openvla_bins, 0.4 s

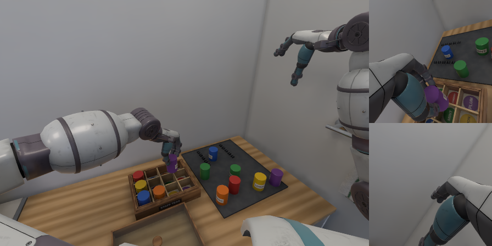R 373 -208 620, -5 45 89, -12 -89 44, 119, tips 21 -14 152, 30 130 154, 6 130 155. L -57 148 739, 3 88 48, -41 45 -79, 41, tips 22 -26 153, 34 -88 154, 9 -88 155. Base. Camera 663, -3 -88 -48

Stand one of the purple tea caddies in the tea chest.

128 128 128 128 128 128 255 128 128 128 128 128 128 128 128 128 80 144 115 128 122 125 57 127 128 128 128 128 128 128 128 128 128 128 128
